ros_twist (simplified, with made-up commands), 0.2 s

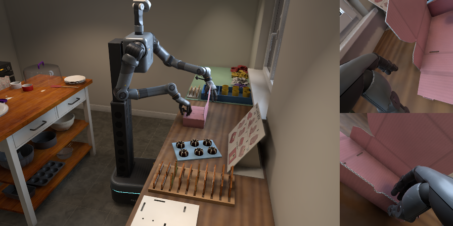R 406 -148 72, 3 -2 -100, 99 -14 3, 20, tips 16 29 124, 25 66 125, 6 66 125, -13 40 67. L 599 141 92, 0 0 -100, -59 80 0, 96, tips 17 13 122, 29 -102 125, 6 -107 124, -13 -40 67. Base. Camera 449 -1839 891, -8 90 -44, 99 10 2

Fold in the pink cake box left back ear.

right_twist: {linear: {x: 0.004, y: -0.002, z: -0.086}, angular: {x: 0.02, y: 0.02, z: 0.02}}
right_gripper: {position: 0.013}
right_thumb: {thumb_x: 0.000, thumb_y: 0.005, thumb_z: 0.000}
right_index: {index_x: -0.001, index_y: -0.008, index_z: 0.000}
right_middle: {middle_x: 0.000, middle_y: -0.010, middle_z: 0.000}
right_ring: {ring_x: 0.000, ring_y: 0.000, ring_z: 0.000}
left_twist: {linear: {x: 0.000, y: 0.000, z: 0.000}, angular: {x: 0.00, y: 0.00, z: 0.00}}
left_gripper: {position: 0.096}
left_thumb: {thumb_x: 0.000, thumb_y: 0.000, thumb_z: 0.000}
left_index: {index_x: 0.000, index_y: 0.000, index_z: 0.000}
left_middle: {middle_x: 0.000, middle_y: 0.000, middle_z: 0.000}
left_ring: {ring_x: 0.000, ring_y: 0.000, ring_z: 0.000}
cmd_vel: {linear: {x: 0.000, y: 0.000}, angular: {z: 0.00}}
